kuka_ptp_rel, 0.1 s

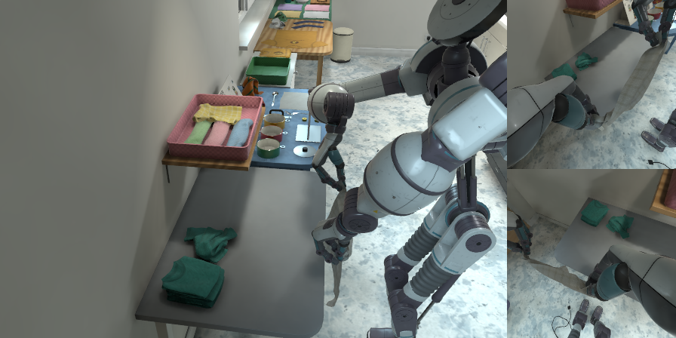R joints 74 25 -69 134 68 -96 103, 360 124 1073, -55 30 -78, 83 12 -54, 0, tips 20 54 153, 29 67 156, 6 62 155. L joints 1 130 -31 136 130 -9 -16, 360 390 1020, -32 -11 -94, -89 39 25, 0, tips 17 -57 152, 32 -63 155, 3 -65 157. Torso joints 536. Base. Camera 456 1285 1892, 13 -82 -56, -99 -15 -1

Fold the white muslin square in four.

R: PTP_REL {A1 -0.46, A2 0.32, A3 -1.36, A4 0.45, A5 -2.00, A6 0.71, A7 0.14}
L: PTP_REL {A1 -0.54, A2 -1.37, A3 -1.08, A4 -0.01, A5 -2.56, A6 1.94, A7 0.66}
SET_torso({t1 0.8})
